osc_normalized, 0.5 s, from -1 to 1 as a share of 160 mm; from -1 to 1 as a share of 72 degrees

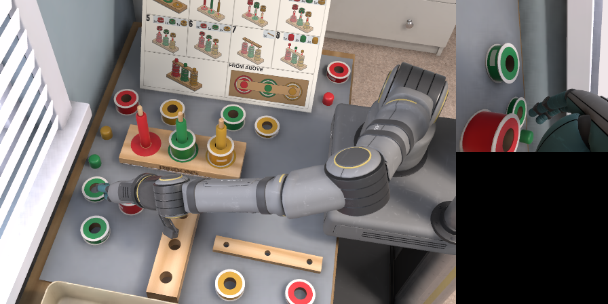R 576 163 834, 11 -61 -79, 98 18 0, 77, tips 12 -6 105, 20 84 106, 5 84 105. Base. Camera 296 720 1848, 8 -56 -83, -99 -16 2

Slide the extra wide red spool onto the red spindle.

[0.002, -0.005, -0.188, 0.000, 0.000, 0.000, 0.06, 0.001, 0.045, 0.002, -0.001, -0.036, 0.001, 0.000, -0.044, -0.006, 0.000, 0.000, 0.000]
